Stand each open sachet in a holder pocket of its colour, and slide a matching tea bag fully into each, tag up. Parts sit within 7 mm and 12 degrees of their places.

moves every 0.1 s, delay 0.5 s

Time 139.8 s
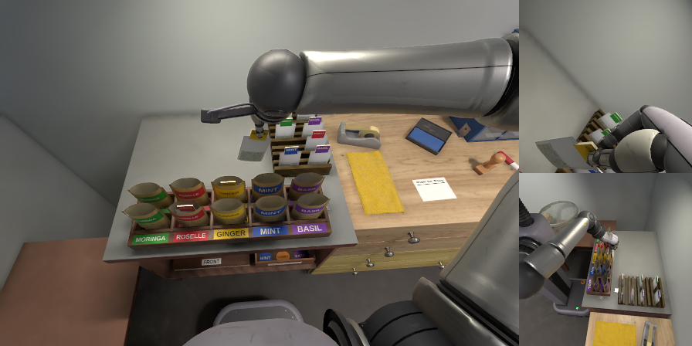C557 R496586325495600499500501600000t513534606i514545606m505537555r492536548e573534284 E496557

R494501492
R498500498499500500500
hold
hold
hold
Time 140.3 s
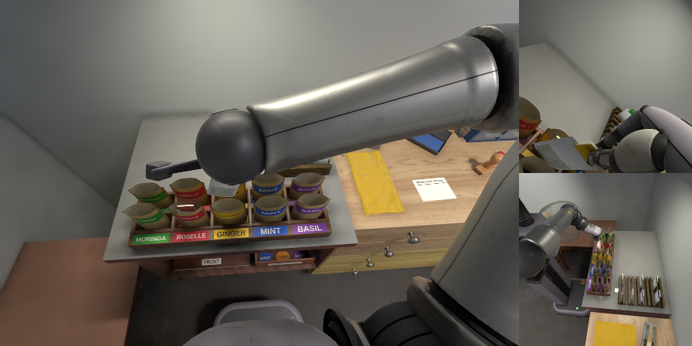C557 R484587305490599499502502600000t513534606i514545606m505538554r492536548e563526284 E496557

hold
hold
R499500500
hold
hold
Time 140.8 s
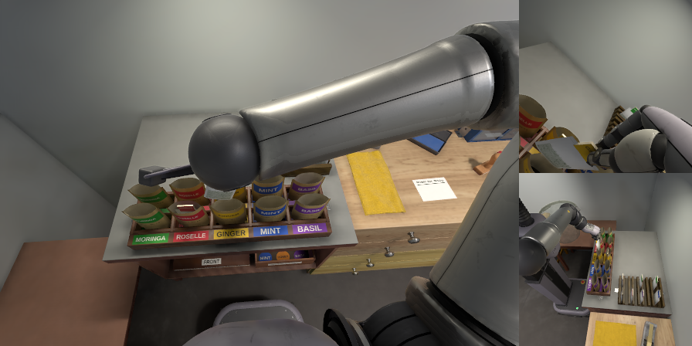C557 R483587304490599498502503600000t513534606i514545606m505538554r492536548e561526284 E496557

R498502498501498499500
R499504496501497497500
R500509496501497497500
R503512498
R505513499500499499500
R506512500500500498500
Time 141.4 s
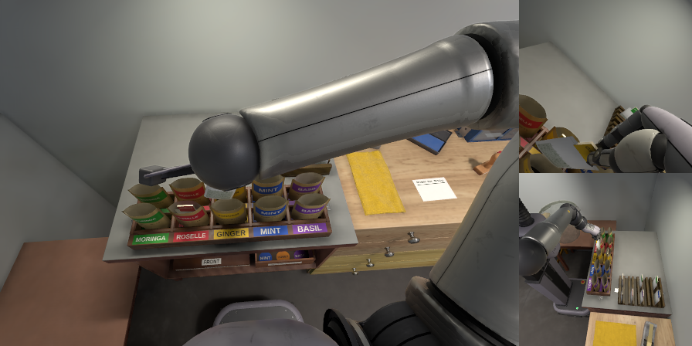C557 R483588304490599498502503600000t513534606i514545606m505538554r492536548e561526284 E496557

R504511500500500496500
R500512500501500493500
R493516500501500490500e473498510
R488523500501500487500e460499513
R484531501501500486500e450503516
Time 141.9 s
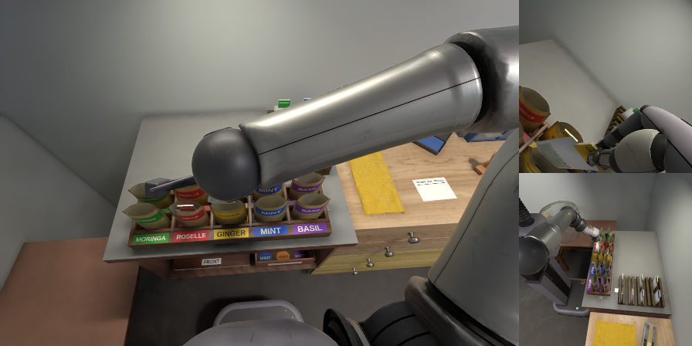C557 R484591303493600498499502600000t513534606i514545606m505538554r492536548e561526285 E496557

R483538501501500486500e446507516
R486540502501501488500e451511515
R490539501501501491500e460514513
R495531501
R498522500
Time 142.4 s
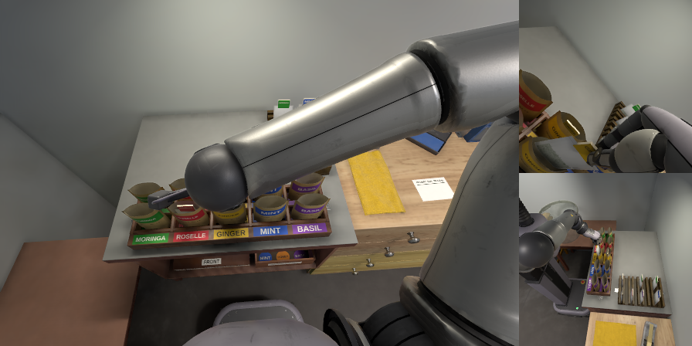C557 R484598304503600499499501600000t513534606i514545606m505538554r492536548e553526288 E496557

R500511500
R500505499
hold
hold
hold
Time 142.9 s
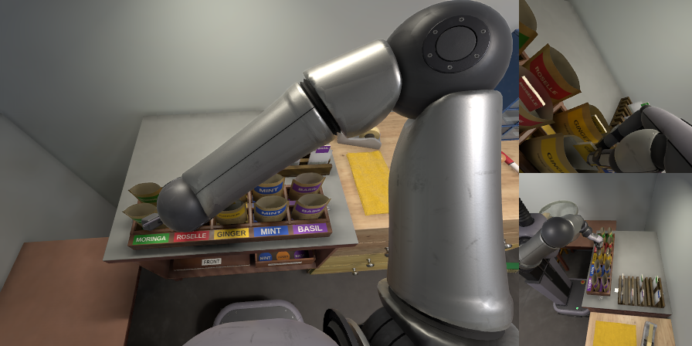C557 R480614304520598500500500600000t513534606i514545606m505538554r492536548e534530294 E496557

hold
R500496500t500507498i501493498m500499502r500499502
R501488503t500498499i500501499m500500505r500499505
R505481508t500492499i499507499m500500505r500498506
R514480522500500501500t500491499i499509499m500500505r500499505
R525484538500499502500t500492498i499509498m500499504r500500503e543500498
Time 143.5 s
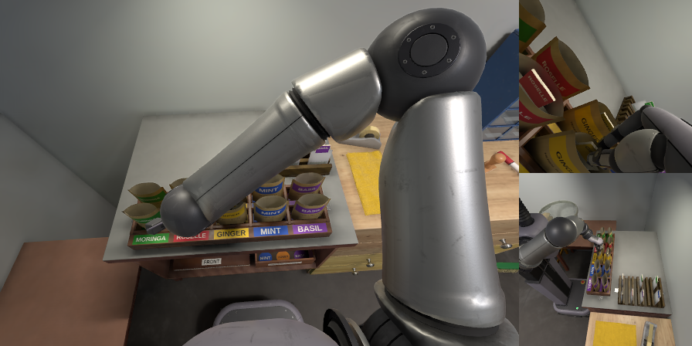C557 R480617304520598500500500600000t513534606i514545606m505538554r492536548e532532295 E496557

R534491553500499503500t500496499i499505499m500500502r500500502e552507499
R540496561500499503500t500499500i500502500m500500501e553513499
R542499563500500504500i500500501m500500501e550515497
R542499564500500504500e545517496
R541500563501499505500e540518496
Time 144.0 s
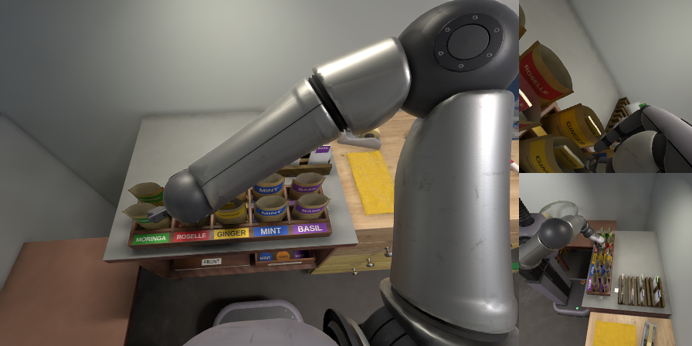C557 R482611309519598500500500600004t512527605i513551605m505537560r492534554e537529293 E496557

R541500564501499505500e534519497
R542500564501499505500e527519498
R542499564500499505500e521519500
R542499564500499505500e515520502
R541499564501499505500e508520506
